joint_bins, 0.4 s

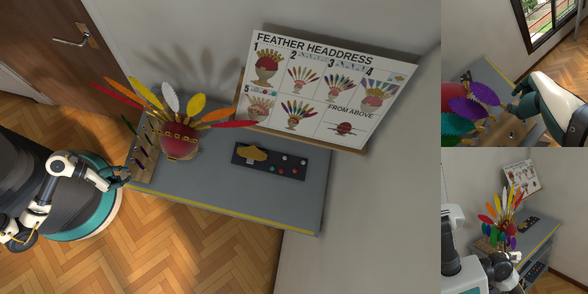R joints -15 22 129 -37 -89 145, 359 -438 131, 80 -30 -53, -43 -90 -13, 10, tips 15 29 124, 15 64 126, 6 43 74, -10 40 66, -21 39 60. Torso joints 294. Base. Camera 431 -827 1171, 22 18 -96, 65 -76 1

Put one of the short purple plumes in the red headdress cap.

147 103 94 96 139 117 26 128 128 128 128 128 128 128 128 128 128 128 128 128 128 128 128 128 128 128
